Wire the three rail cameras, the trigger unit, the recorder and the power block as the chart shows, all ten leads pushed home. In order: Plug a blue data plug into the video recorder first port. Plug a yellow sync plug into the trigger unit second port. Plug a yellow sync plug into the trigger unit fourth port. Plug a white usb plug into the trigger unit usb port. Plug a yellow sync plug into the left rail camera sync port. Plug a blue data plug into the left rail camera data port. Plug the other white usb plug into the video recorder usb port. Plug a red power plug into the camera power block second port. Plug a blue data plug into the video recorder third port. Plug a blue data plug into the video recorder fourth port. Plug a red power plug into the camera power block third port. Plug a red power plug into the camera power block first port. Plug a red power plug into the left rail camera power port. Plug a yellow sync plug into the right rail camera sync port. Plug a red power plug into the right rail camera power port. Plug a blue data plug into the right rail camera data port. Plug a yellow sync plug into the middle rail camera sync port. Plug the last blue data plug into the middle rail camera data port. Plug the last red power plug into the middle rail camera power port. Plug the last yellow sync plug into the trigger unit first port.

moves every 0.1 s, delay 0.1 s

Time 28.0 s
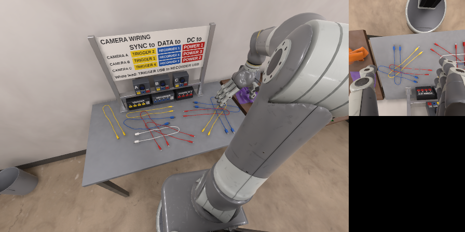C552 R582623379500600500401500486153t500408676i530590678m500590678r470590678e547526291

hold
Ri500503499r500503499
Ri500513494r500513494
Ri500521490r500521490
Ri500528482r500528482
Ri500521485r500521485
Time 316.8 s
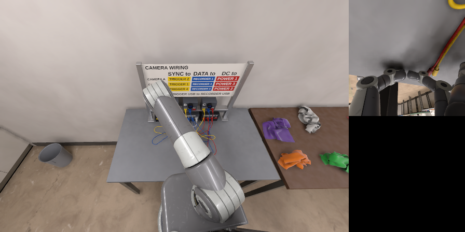C552 R538744324528589465588491546014t500481658i530625657m500518660r470625657e485589347

hold
hold
hold
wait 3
R500497500
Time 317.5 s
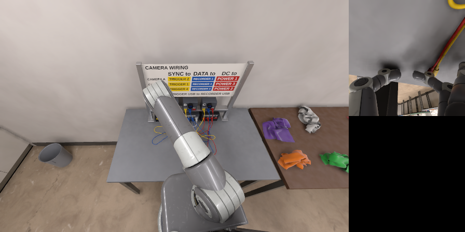C552 R538744324528589465588491546026t500475658i530625657m500523660r470625657e485589347

R500491500
R500485500
R500482500
R500483500
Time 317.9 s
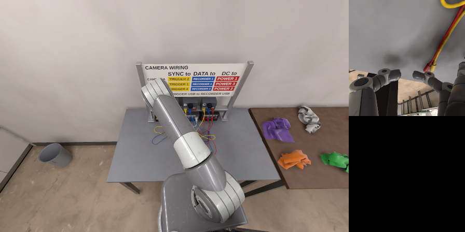C552 R538738324527590465588491546026t500475658i530625657m500523660r470625657e485584344

R500486500
R500491499
hold
hold
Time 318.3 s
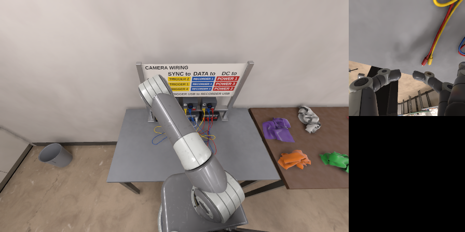C552 R538734324527590465588491546026t500475658i530625657m500523660r470625657e484580342

hold
hold
hold
R509501497500502500500
R518502495500505500500
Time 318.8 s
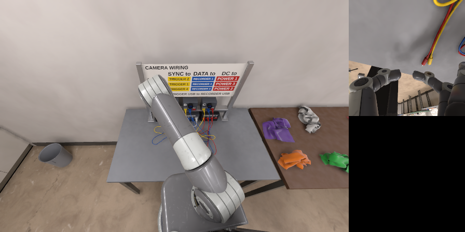C552 R538734324527590465588491546026t500475658i530625657m500523660r470625657e486580343

R526503492500507500500
R529505491500508500500
R524510491500507500500
R517516493500504500500
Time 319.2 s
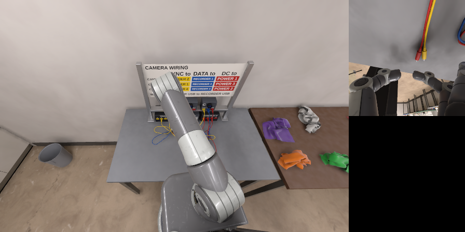C552 R549736320523589462593491536026t500475658i530625657m500523660r470625657e499583352

R510519496500502500500
R504518500
R499511506
R496504512501500500500
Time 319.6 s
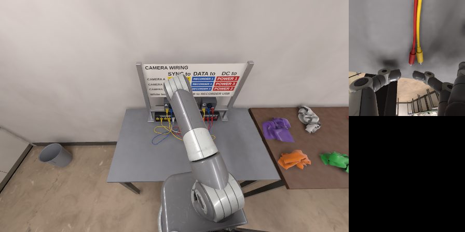C552 R553744319522589461594491533026t500475658i530625657m500523660r470625657e504590356

R495500514
R495500514t500499500
R495501514
R494500512
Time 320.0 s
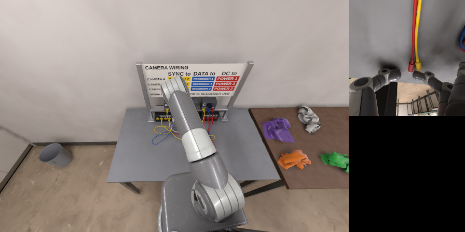C552 R551744325522590462594491533026t500475658i530625657m500523660r470625657e500590355

R491500506
R486500499
R481500495
R479500495
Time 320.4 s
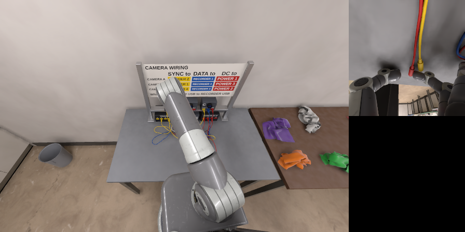C552 R546744327522590462594491533026t500474657i530625657m500524660r470625657e494590352

R479500497
R479500499
R481498500
R484494501
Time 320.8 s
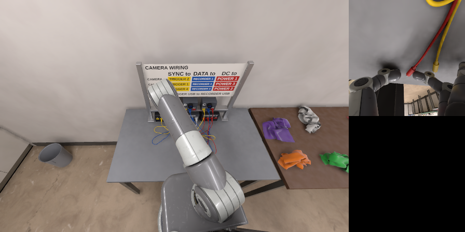C552 R536744326522590462594491533026t500474657i530625657m500524660r470625657e487589348

R493486504499504500500
R503480507498509499500
R508483510497517498500
R508488512496523498500
